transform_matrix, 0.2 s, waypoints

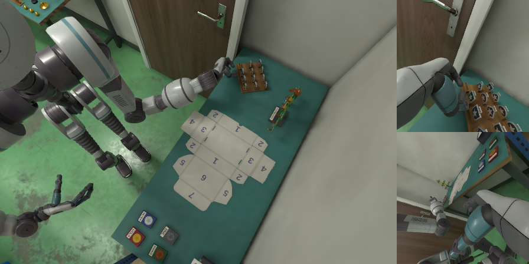R 236 -210 85, -56 83 -3, 81 53 -26, 119, tips 21 -14 152, 30 130 154, 6 130 155. L 288 812 71, 40 68 -62, 87 -49 2, 7, tips 24 -39 133, 26 -78 136, 9 -55 93. Base. Camera 739 139 1183, -26 22 -94, 67 75 0
right matrix: 0.202 0.807 -0.555 0.236 0.166 0.530 0.831 -0.210 0.965 -0.260 -0.027 0.085; gripper: 0.119; thumb: 0.021 -0.014 0.152; index: 0.030 0.130 0.154; middle: 0.006 0.130 0.155
left matrix: 0.289 0.869 0.400 0.288 0.548 -0.494 0.676 0.812 0.785 0.024 -0.619 0.071; gripper: 0.007; thumb: 0.024 -0.039 0.133; index: 0.026 -0.078 0.136; middle: 0.009 -0.055 0.093
base: 0.000 0.000 0.000

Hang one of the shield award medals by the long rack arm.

left matrix: 0.289 0.869 0.401 0.292 0.548 -0.493 0.676 0.820 0.785 0.024 -0.619 0.068; gripper: 0.006; thumb: 0.024 -0.038 0.133; index: 0.026 -0.078 0.135
